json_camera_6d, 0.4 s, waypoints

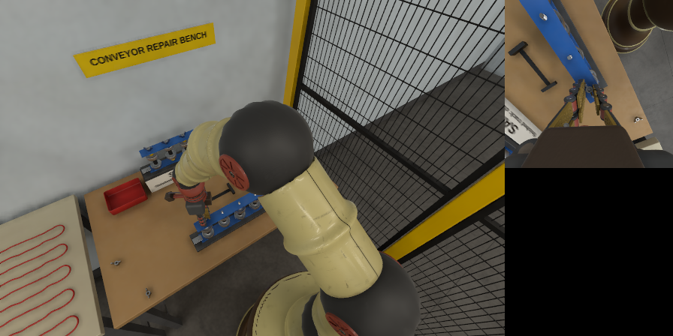R -180 191 854, -1 62 78, 8 78 -62, 17. Base. Camera 937, 0 -62 -79
{"arm": {"position": [-0.180, 0.191, 0.854], "rotation": [0.997, -0.056, 0.056, 0.079, 0.780, -0.621], "gripper": 0.017}, "base": [0.000, 0.000, 0.000]}

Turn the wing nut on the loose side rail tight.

{"arm": {"position": [-0.178, 0.193, 0.852], "rotation": [0.998, -0.045, 0.044, 0.062, 0.780, -0.622], "gripper": 0.044}, "base": [0.000, 0.000, 0.000]}
